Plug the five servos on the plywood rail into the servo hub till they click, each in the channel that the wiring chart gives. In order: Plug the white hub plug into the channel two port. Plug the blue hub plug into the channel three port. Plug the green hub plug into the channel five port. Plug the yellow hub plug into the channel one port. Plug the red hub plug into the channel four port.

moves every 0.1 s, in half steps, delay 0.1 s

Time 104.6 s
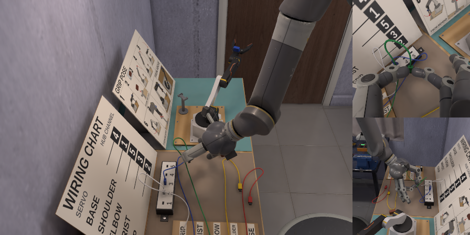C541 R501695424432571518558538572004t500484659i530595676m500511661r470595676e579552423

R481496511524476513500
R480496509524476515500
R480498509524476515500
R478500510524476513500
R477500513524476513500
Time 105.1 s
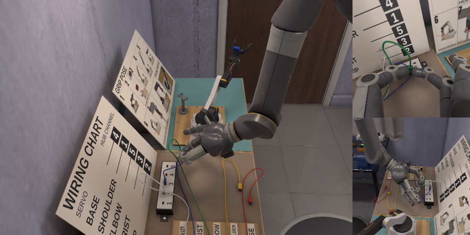C541 R495694427419556514532522592004t500484659i530594677m500511661r470595676e573559425

R477500513524476515500
R477502513524476515500
R475504513522478514500e478532505
R474504512520480511500
R482502508515486509500
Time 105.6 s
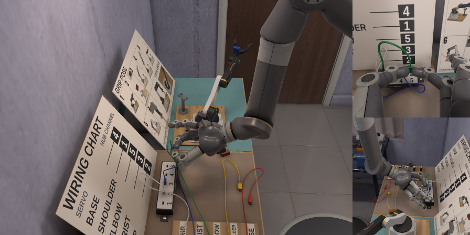C541 R488694430410544507509503600004t500484659i530594677m500511661r470594676e567567427

R491500504
R499500503501498502500
R500500500500500500500m500476484
Rt500513492i500497501m500481488r500497501
Rt500510494i500496501m500486492r500496501
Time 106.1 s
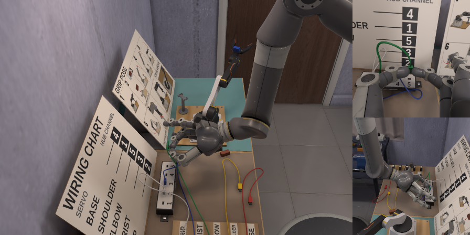C541 R486694430409541505506500600004t500484659i530594677m500511661r470594677e566568428

Ri500498501r500498501
R498508501t500509494i500501500r500501500
R492522501i500502499r500502499
R487534501
R489542500
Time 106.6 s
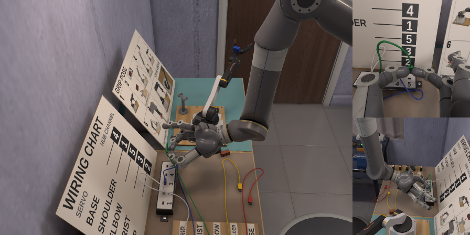C541 R485697431409541505506501600004t500484659i530593677m500511661r470593677e565570428

R494538501
R498528501
R500518500
hold
hold
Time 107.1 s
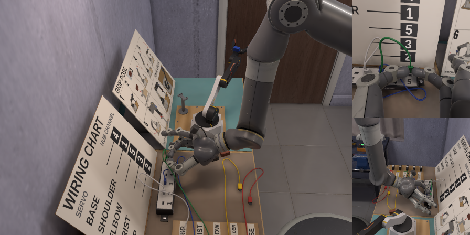C541 R484706431409541505506501600004t500484659i530593677m500511661r470593677e561579429

hold
hold
R500506500500498500500
R502512499500496500500
R502512499
R500510500
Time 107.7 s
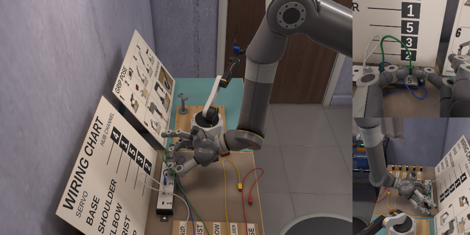C541 R484707430409541504505501600004t500484659i530593677m500511661r470593677e560581430

R500508500
R500506500
Re497504493
R500502500
Ri500501500r500501500
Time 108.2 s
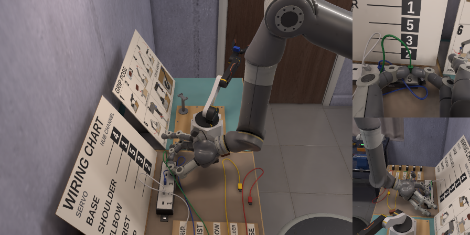C541 R484709430409541504504500600004t500484659i530593677m500511661r470593677e559582430

Rt500511494m500484491
Rt500513492m500480488r500501500
R500504500t500515491m500478486
R500506500t500516490m500476484
R500508500t500518488m500474482
R500510500500500500500
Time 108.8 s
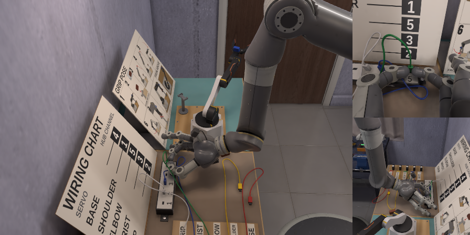C541 R484709430409541504504500600004t500484659i530594677m500511661r470595676e559583430

hold
hold
R500510500
R500512500
R500512500
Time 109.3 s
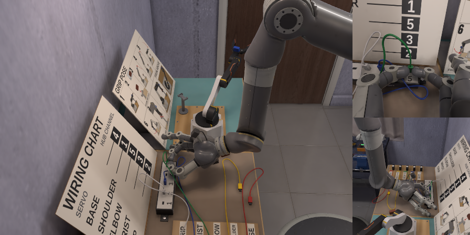C541 R484709430409541504504500600004t500484659i530594677m500511661r470595676e559583430

hold
hold
hold
hold
R500504500
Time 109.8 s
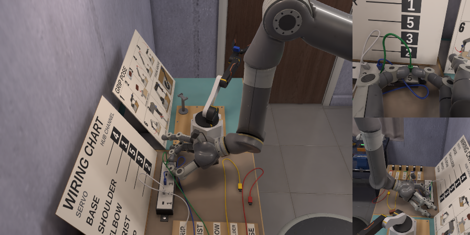C541 R484710430409541504504500600004t500484659i530594677m500511661r470595676e559584430

R500502500i500501500
Rt500513491i500508496m500481487r500508496
Rt500504496i500518490m500495495r500519490
Rt500497499i500527482m500505499r500522486
Rt500496499i500522484m500507499r500520486
Rt500495499i500514489m500508500r500516487
Rt500497500m500505501r500520483
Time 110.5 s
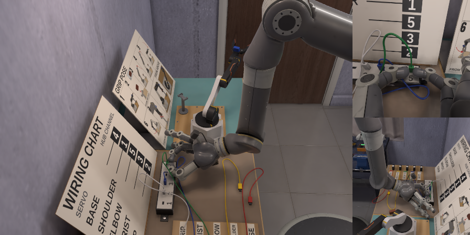C541 R484711430409541503504501600009t500483658i530619662m500514660r470610669e559584430

Rt500499500m500501500r500517485
R504496509m500499500r500519483
R518480510r500517485
R530464504499502498500r500509491
R536462492491510491500r500498502
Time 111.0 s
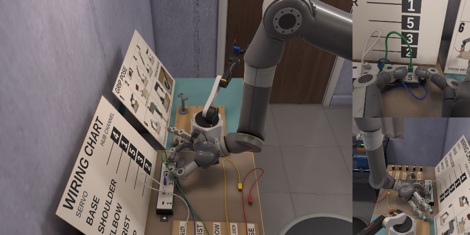C541 R486708430409541504504501600015t500480658i530625656m500518660r470629652e561579431

R537470490484518483500r500496504
R537478490480522480500r500496504
R536484492479522479500e532442479
R535490491479522477500e532446479
R532492488479522477500e532452483
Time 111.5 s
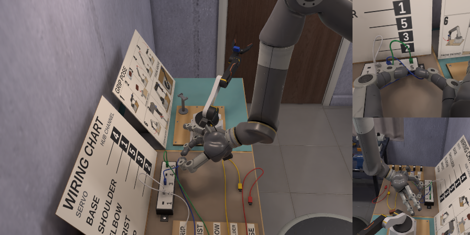C541 R497701428418556511523515596015t500480658i530625656m500518660r470625657e569563426

R533494490479522479500e531458486
R531496490479522479500
R531498490479522477500
R529498491479522477500
R527498492479520479500
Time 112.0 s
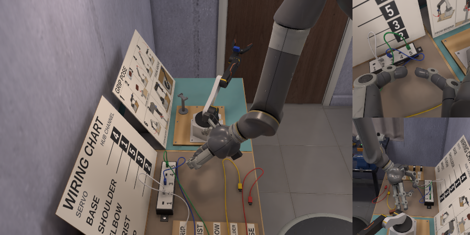C541 R506701425434574513547527584015t500480658i530625656m500518660r470625657e577553424

R525498493479520479500
R527498492477522478500
R527498492477522478500
R527498492479522479500
R525498491479520479500
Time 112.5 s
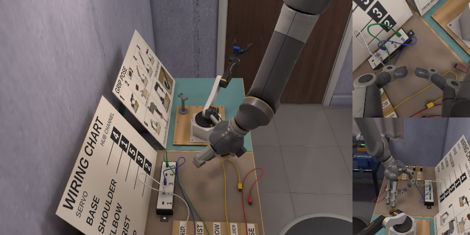C541 R514701423453588507569532565015t500480658i530625656m500518660r470625657e583547422

R525496491479520477500
R527498492479522477500
R527498492479522479500
R527498492479520479500
R528500494479520477500
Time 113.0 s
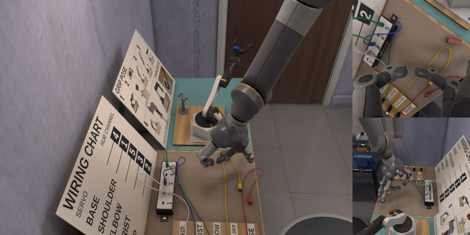C541 R521700420470595498585528545015t500480658i530625656m500518660r470625657e585545419

R528502494477522478500
R529504491478522479500
R529506491479520479500e490510516
R529510491479520479500
R530514493479522477500
